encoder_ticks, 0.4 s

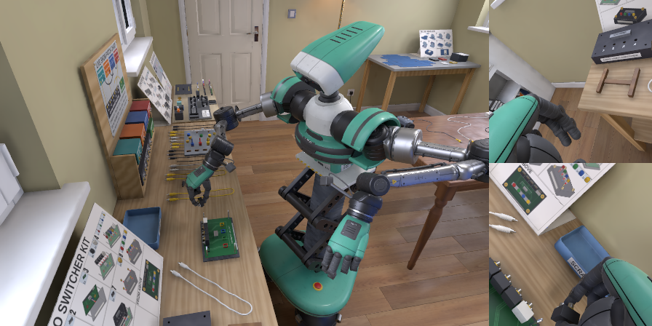R joints 77 34 -70 105 38 -84 66, 569 -65 108, 0 1 -100, 100 -3 0, 8, tips 15 31 124, 15 62 126, 7 45 63, -10 42 56, -22 42 51. L joints 68 112 -54 131 72 -61 54, 421 430 202, 1 0 -100, -92 -39 -1, 22, tips 15 -28 124, 24 -65 125, 7 -65 125, -10 -40 66, -21 -39 59. Torso joints 190. Base. Camera 855 728 805, -43 -72 -54, -86 51 1
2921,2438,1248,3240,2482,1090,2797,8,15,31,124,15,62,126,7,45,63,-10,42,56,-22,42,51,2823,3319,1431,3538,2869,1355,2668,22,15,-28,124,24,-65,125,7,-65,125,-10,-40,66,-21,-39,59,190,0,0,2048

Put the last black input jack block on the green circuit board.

2969,2172,1208,2993,2408,994,2947,0,16,45,120,17,47,121,7,45,63,-11,42,57,-22,42,51,2823,3320,1430,3537,2870,1357,2667,22,15,-28,124,24,-65,125,7,-65,125,-10,-40,66,-21,-39,59,190,0,0,2048
